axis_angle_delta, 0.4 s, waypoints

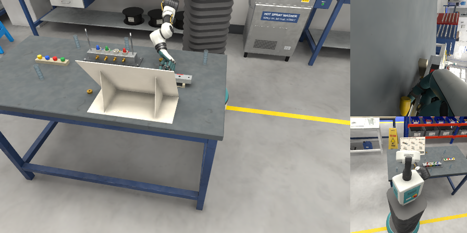R 625 -412 867, 64 -40 -66, 47 88 -9, 22, tips 15 21 124, 15 73 126, 7 43 75, -10 40 66, -21 39 59. Base. Camera 1728 -549 1663, -69 12 -71, 17 99 1

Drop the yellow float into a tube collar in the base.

position: -2.2 -0.3 -0.1; rotation: 0.46 0.37 -0.81 27.1; gripper: 2.3; thumb: 0.0 0.0 0.0; index: 0.0 0.0 0.0; middle: 0.0 0.0 0.0; ring: 0.0 0.0 0.0; little: 0.0 0.0 0.0
base: 0.0 0.0 0.0
